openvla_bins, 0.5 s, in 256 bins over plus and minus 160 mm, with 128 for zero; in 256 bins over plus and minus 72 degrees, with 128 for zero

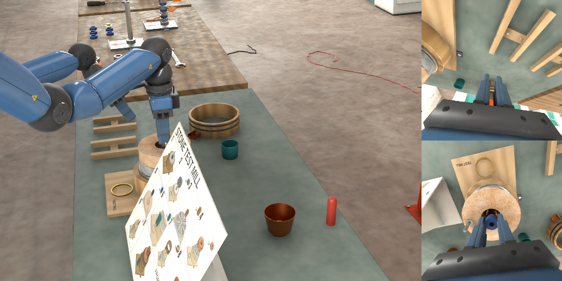R -121 -12 1400, 4 88 48, -20 -46 86, 27. L -238 -75 1592, 48 67 57, -39 -42 82, 14. Base. Camera 805, -4 -88 -47

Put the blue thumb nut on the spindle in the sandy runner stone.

128 128 128 132 218 176 57 128 128 128 128 128 128 37 128 128 128
